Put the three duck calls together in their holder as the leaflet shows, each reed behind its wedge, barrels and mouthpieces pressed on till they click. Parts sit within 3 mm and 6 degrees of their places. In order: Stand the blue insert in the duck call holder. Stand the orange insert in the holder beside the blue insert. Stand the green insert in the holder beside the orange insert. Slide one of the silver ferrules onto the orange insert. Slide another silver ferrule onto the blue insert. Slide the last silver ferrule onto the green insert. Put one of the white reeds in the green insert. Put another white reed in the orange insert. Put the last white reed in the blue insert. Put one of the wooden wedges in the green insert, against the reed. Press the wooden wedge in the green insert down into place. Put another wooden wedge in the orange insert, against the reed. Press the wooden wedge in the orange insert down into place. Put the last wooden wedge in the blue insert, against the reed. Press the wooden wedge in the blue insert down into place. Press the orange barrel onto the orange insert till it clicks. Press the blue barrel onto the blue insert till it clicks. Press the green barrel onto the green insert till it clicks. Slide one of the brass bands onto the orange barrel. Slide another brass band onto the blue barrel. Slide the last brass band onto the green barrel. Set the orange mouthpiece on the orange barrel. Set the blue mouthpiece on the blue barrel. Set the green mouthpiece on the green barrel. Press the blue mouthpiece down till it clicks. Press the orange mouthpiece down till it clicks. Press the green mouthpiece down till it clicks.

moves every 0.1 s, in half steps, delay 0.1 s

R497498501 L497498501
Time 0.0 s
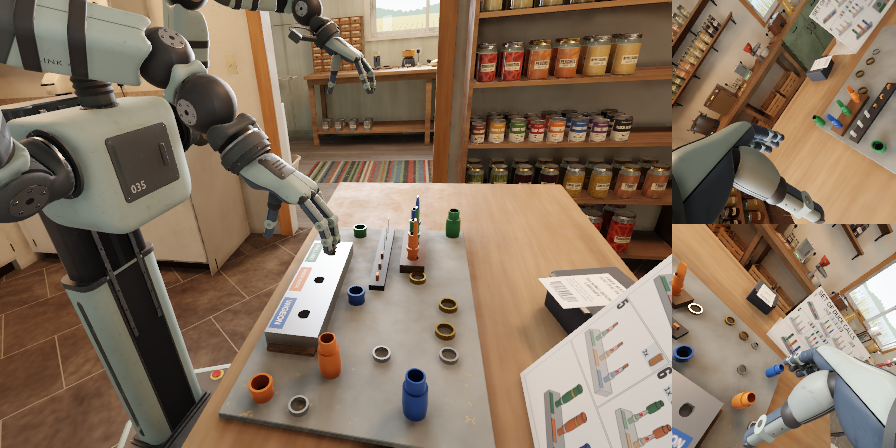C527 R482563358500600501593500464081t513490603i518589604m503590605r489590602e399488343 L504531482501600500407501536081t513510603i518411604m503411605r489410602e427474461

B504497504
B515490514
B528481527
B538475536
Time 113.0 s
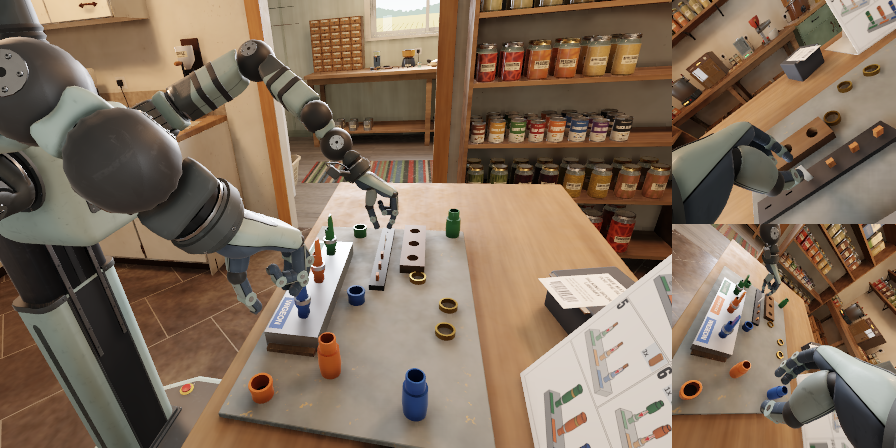C527 R477564327499600502574499567031t512518604i520561605m505562605r491534555e391508310 L518596430499597475401502512006t513474605i513447605m506463562r492466555e450512486

L507526497502500515500
L503522499
L499512502
hold
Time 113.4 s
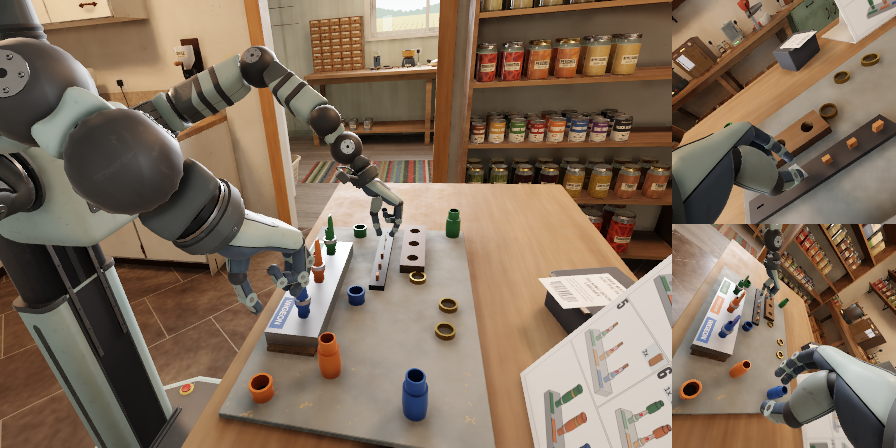C527 R478564327499600502574500567031t512518604i520561605m505562605r491534555e391508310 L519601429490597476401492512006t513474605i513447605m506463562r492466555e452516482

hold
hold
L499500502t500497500i500502500
Lt500494500i500505500
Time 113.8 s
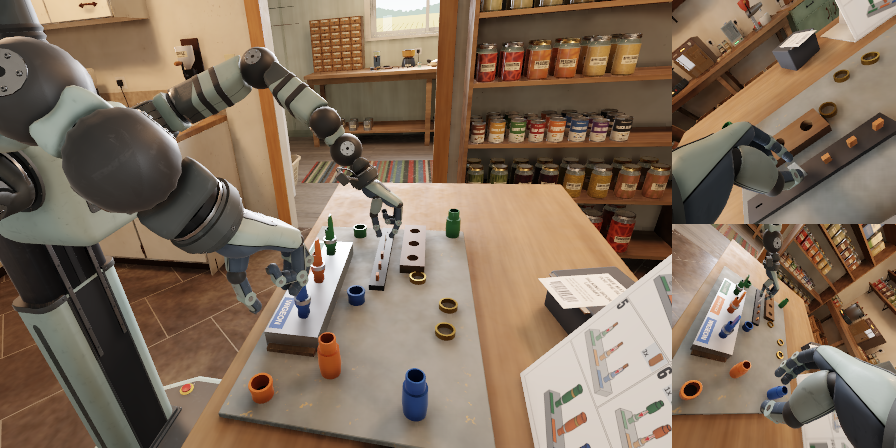C527 R477564327499600502574499567031t512518604i520561605m505562605r491534555e391508310 L519601429490597476401493512006t513474605i513447605m506463562r492466555e452516482

Lt500494500
Lt500494500i501506500
Lt500495500i501506500
Lt500495500i501506500
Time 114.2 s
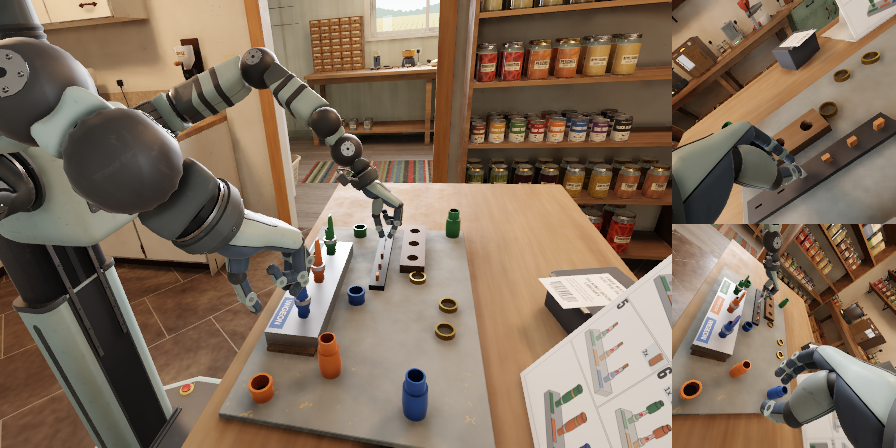C527 R477564327499600502574500567031t512518604i520561605m505562605r491534555e391508310 L519601429490597476401493512000t513468605i513452606m506463562r492466555e452516482

Lt500496498
Lt501494497i501506497m500500498r500500498
Lm500500497
Lt501492498i501507498r500500498
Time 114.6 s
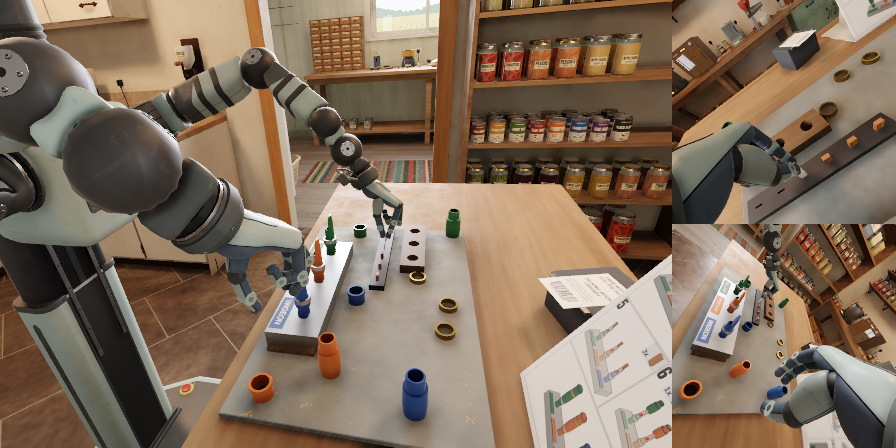C527 R477564327499600502574499567031t512518604i520561605m505562605r491534555e391508310 L519601429490597476401493512000t513466604i514456606m506463562r492466555e452516482

Lm500500497r500500498
L497494501r500500498
L497476501
L497450501m500500498r500500498e492482505
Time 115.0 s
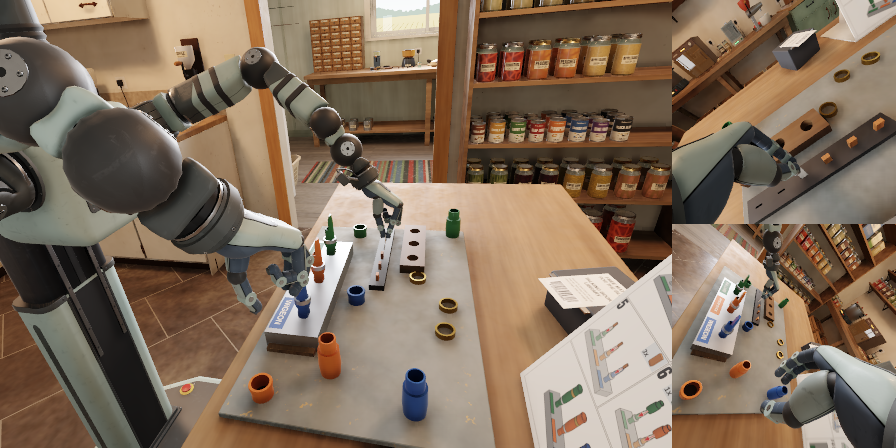C527 R477564327499600502574499567031t512518604i520561605m505562605r491534555e391508310 L519601429490597476401493512000t513465605i514456606m506463558r492466552e452516482

L496420500498500499500
L494398499496500495500
L488386493494500491500
L484386488490500489500
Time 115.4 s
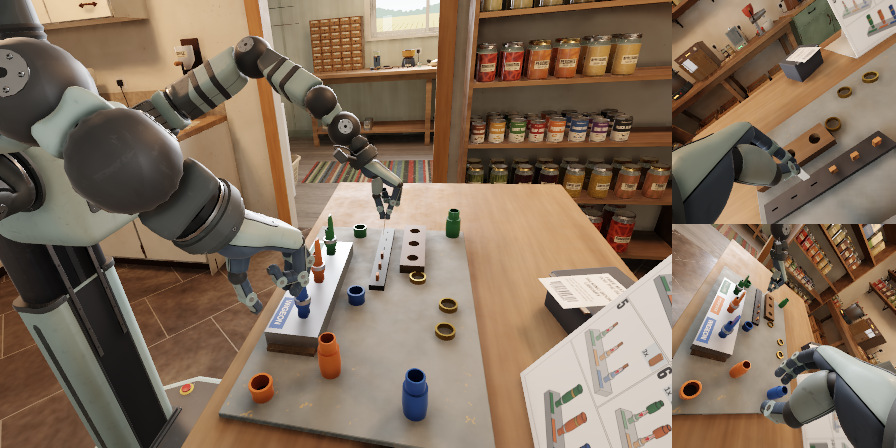C527 R477564327499600502574500567031t512518604i520561605m505562605r491534555e391508310 L519589429491596475401493512000t513465605i514456606m506463556r492466550e448508484

L473396474488500488500
L461406460488502488500
L445438441488502488500
L432468424487500487500
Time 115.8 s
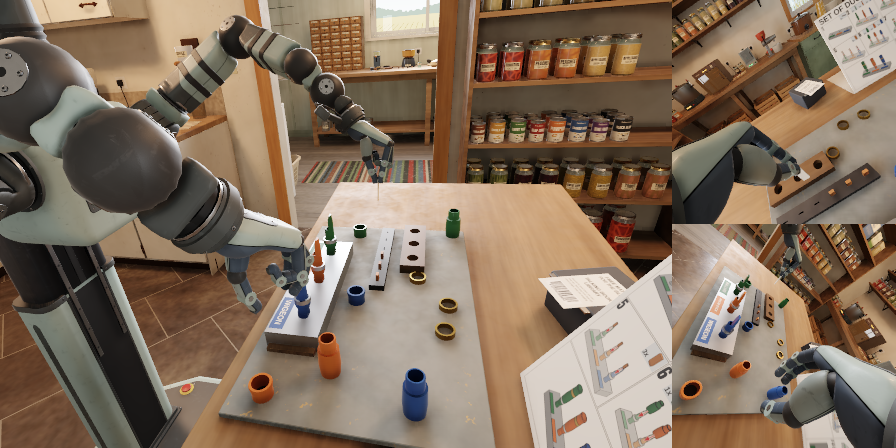C527 R477564327499600502574500567031t512518604i520561605m505562605r491534555e391508310 L514565423499595467401503513000t513465605i514456606m506463556r492466550e440498488

L424492417487500487500e496490479
L423500416487502487500
L424502417486502489500
L424500414486500489500
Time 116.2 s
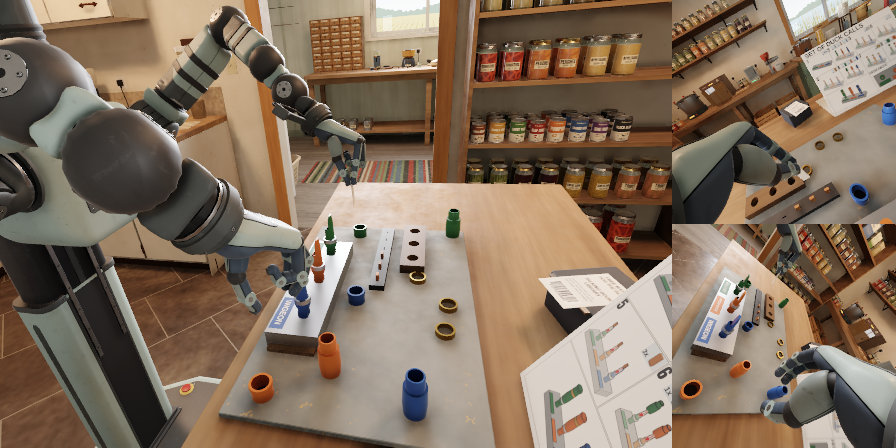C527 R477564327499600502574499567031t512518604i520561605m505562605r491534555e391508310 L500561406507591459402514513000t513465605i514456606m506463556r492466550e438494485

L423500416488500488500
L421504415488502488500
L427520420490502489500
L436540428491500492500
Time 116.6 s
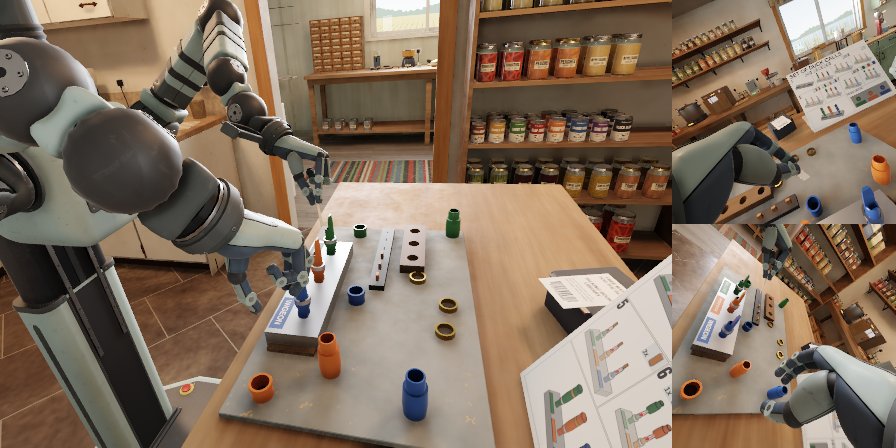C527 R477564327499600502574499567031t512518604i520561605m505562605r491534555e391508310 L484561388515586451403523512000t513465605i514456606m506463556r492466550e436491471

L454558449494500494500
L473568472
L487562490498500499500e523540462
L496546500
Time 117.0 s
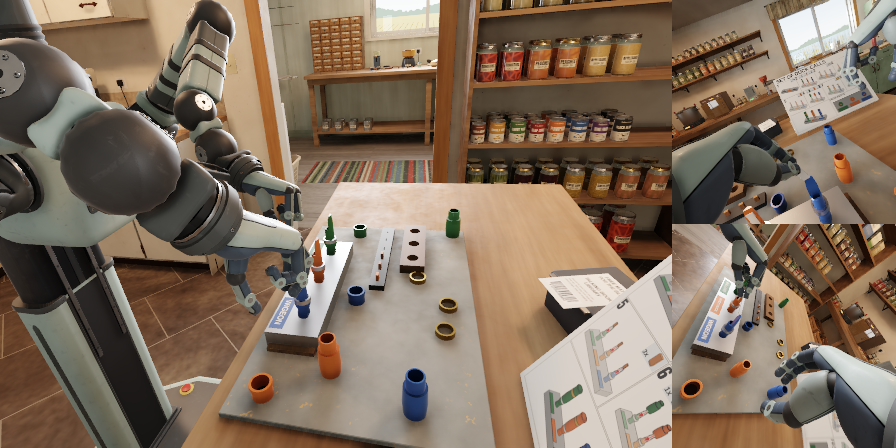C527 R477564326499600502574499567031t512518604i520561605m505562605r491534555e391508311 L474572376518583447405528511000t513465605i514456606m506463556r492466550e437495454

L498524503
hold
hold
L496498502
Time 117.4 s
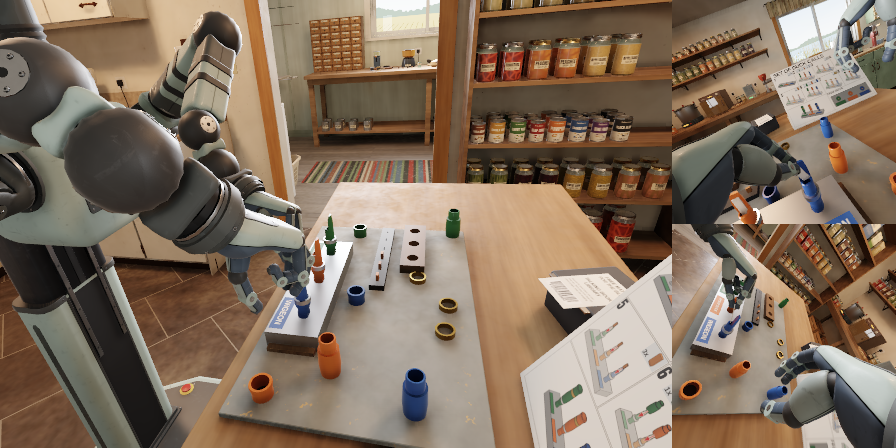C527 R477564327499600502574500567031t512518604i520561605m505562605r491534555e391508310 L474578375518583447405528511000t513465605i514456606m506463556r492466550e439499451

hold
L501500503497500501500
L504502505495500501500
L502502504
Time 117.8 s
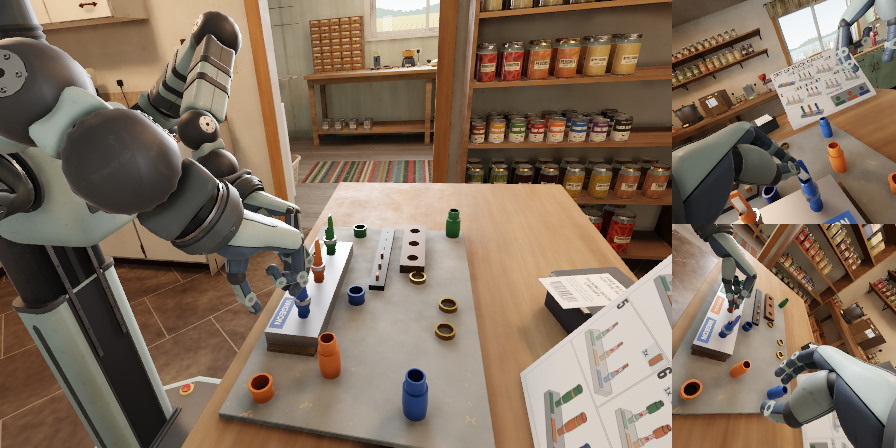C527 R477564327499600502574499567031t512518604i520561605m505562605r491534555e391508310 L474578375518582446405528511000t513465605i514456606m506463556r492466550e440499451

L500502504
L498504503
L498506503
L500504504
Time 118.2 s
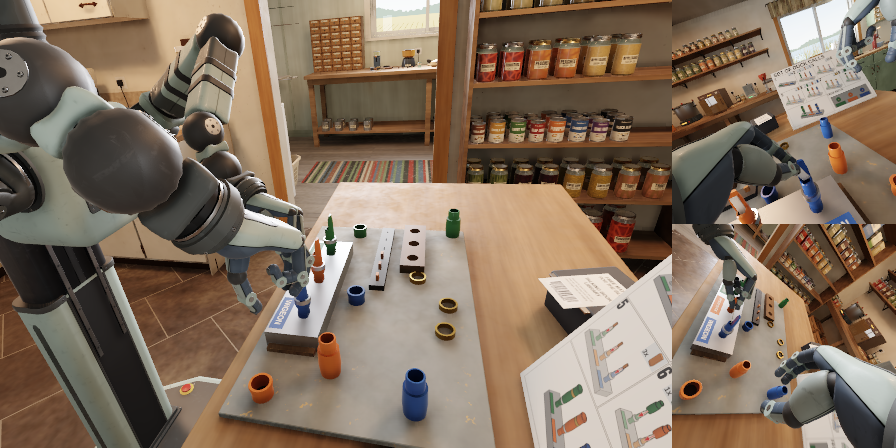C527 R477564327499600502574499567031t512518604i520561605m505562605r491534555e391508310 L474579375518582445404528510000t513465605i514456606m506463556r492466550e441500452

L500500504505500499500
L498498499516496496500
L495498490525492494500
L493498484527490493500
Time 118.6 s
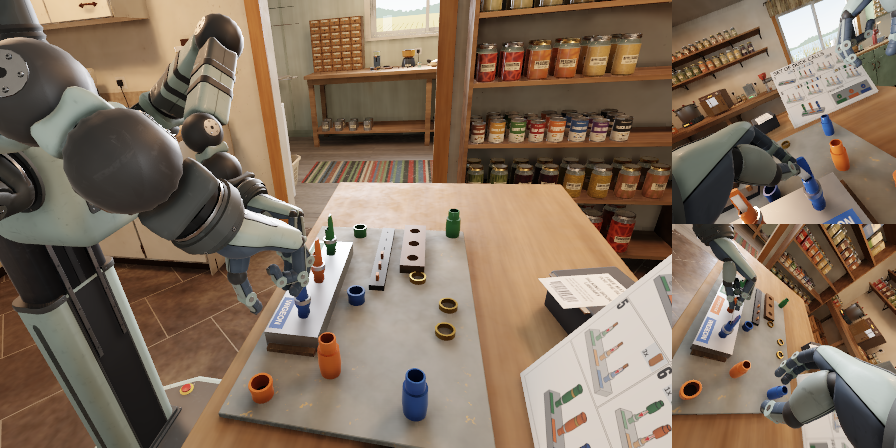C527 R478564327499600502574500567031t512518604i520561605m505562605r491534555e391508310 L475580376519584449405528511000t513465605i514456606m506463556r492466550e439499450

L493500484525492494500
L497502493516494496500
hold
hold
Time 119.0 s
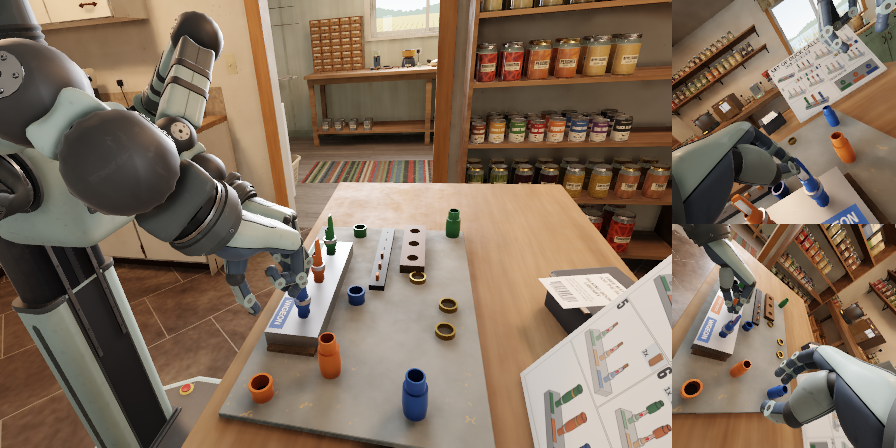C527 R477564326499600502574499567031t512518604i520561605m505562605r491534555e391508310 L474580373525590466405530510000t513465605i514456606m506463556r492466550e433499439

hold
L497502501499500497500
L496506500500500496500
L497510501499500495500
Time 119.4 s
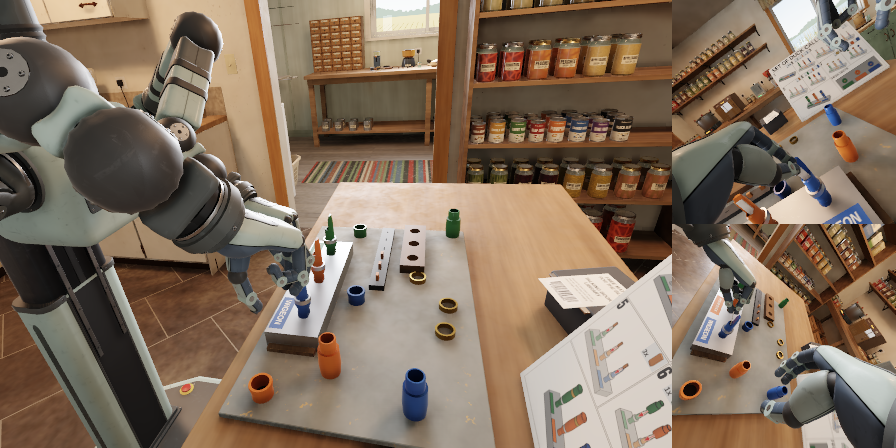C527 R477564327499600502574500567031t512518604i520561605m505562605r491534555e391508311 L475581373526590466405530510000t513465605i514456606m506463556r492466550e433499438

L499510502
L498508503499500497500
L498504503
L498502503
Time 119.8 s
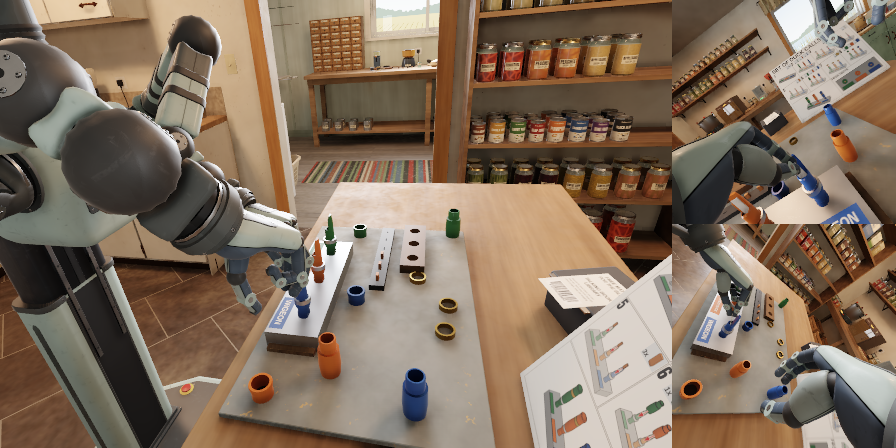C527 R477564327499600502574499567031t512518604i520561605m505562605r491534555e391508311 L474583373528589465406533510000t513465605i514456606m506463556r492466550e433501436

hold
hold
hold
Lt501496499i501503499
Lt501500500i500499500
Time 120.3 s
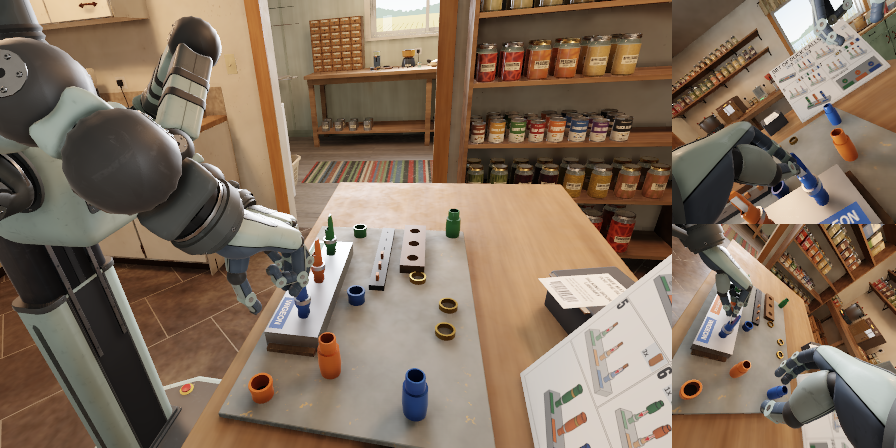C527 R477564327499600502574499567031t512518604i520561605m505562605r491534555e391508311 L474583373529589466406534510000t513465605i514456606m506463556r492466550e433501436

Lt500501500
hold
Lt500500499i500498500
Lt500500499i499497501
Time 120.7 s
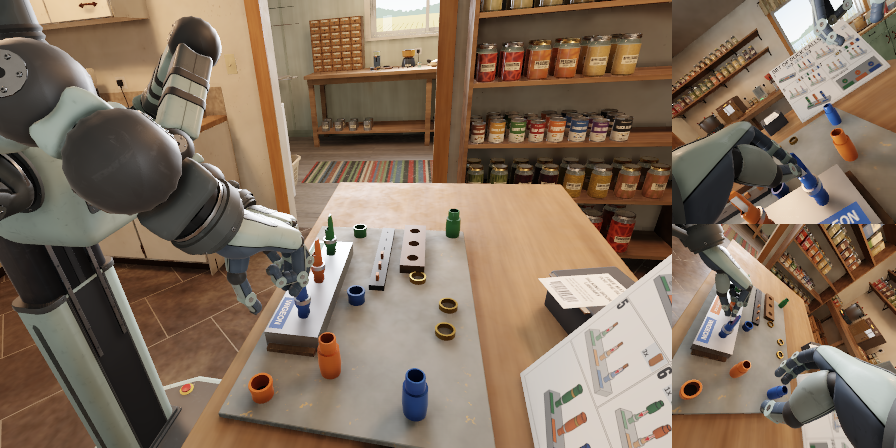C527 R477564327499600502574499567031t512518604i520561605m505562605r491534555e391508311 L474583373529589466406534510000t513468605i514457606m506463556r492466550e433501436

Lt500504499i499492500
L496498502t500508499i498488498m500500503r500500503
Lt500510500i499488499m500500504r500500504
Lt500508500i499491500m500500504
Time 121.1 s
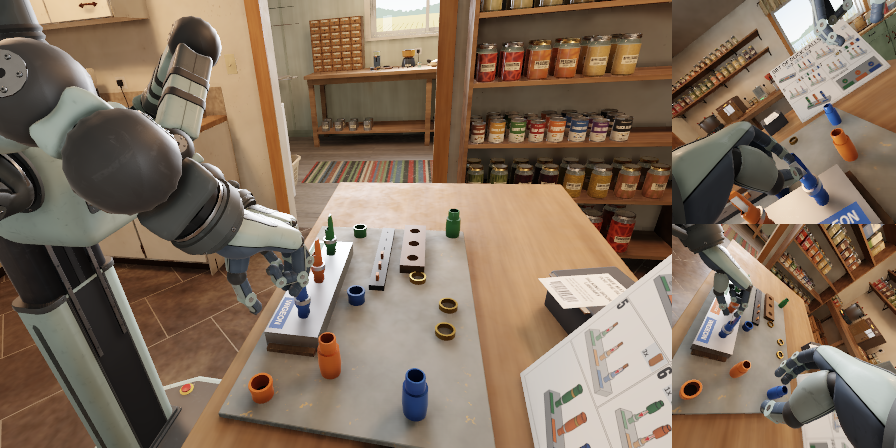C527 R477564327499600502574499567031t512518604i520561605m505562605r491534555e391508311 L474583373529589466406534510005t513473604i513449605m506463558r492466552e433501436

Lm500501503r500500502
Lm500500502r500500502
L498494503500504496500
L495486501503510488500e502500504
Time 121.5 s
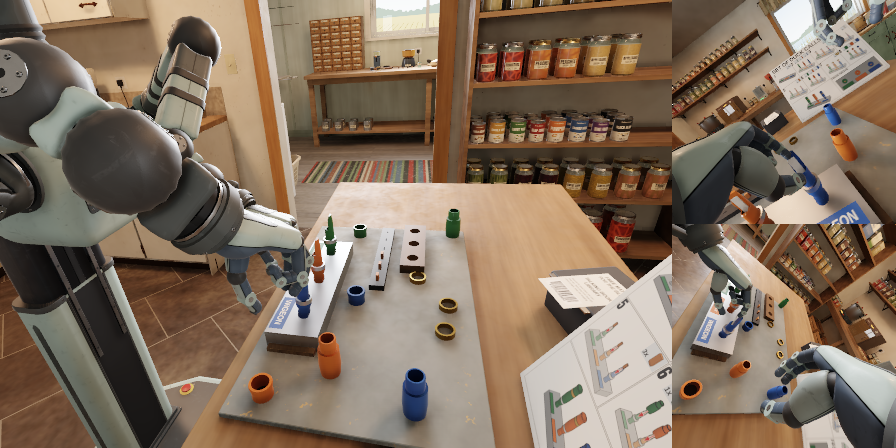C527 R477564327499600502574499567031t512518604i520561605m505562605r491534555e391508311 L474583373529589466406534510014t513479604i513442605m506463561r492466555e433501436

L493482500504516479500m499500501e510506506
L493484500505520473500e512512503
L496490502505518473500e517518503
L496496502505514477500e515518502
